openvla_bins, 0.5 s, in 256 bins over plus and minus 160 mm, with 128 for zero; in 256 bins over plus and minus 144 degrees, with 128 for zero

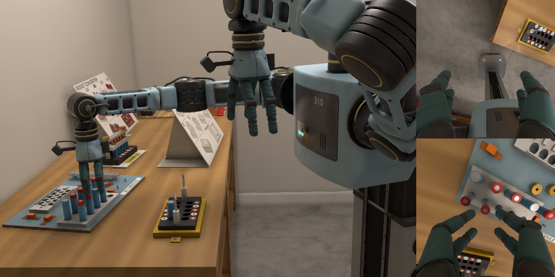R -307 129 1185, 6 96 28, -22 -26 94, 32, tips 19 -24 131, 19 24 131, -19 24 131, -19 -23 131. L 81 -36 844, 6 96 28, -26 -25 93, 112, tips 19 66 131, 19 -66 131, -19 -66 131, -19 66 131. Base. Camera 1390, -5 -96 -28

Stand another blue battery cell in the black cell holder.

129 144 133 128 128 128 33 128 135 129 128 120 128 128 121 128 128 134 129 128 128 128 128 128 128 255 128 128 128 128 128 128 128 128 128 128 128 128 128 128 128
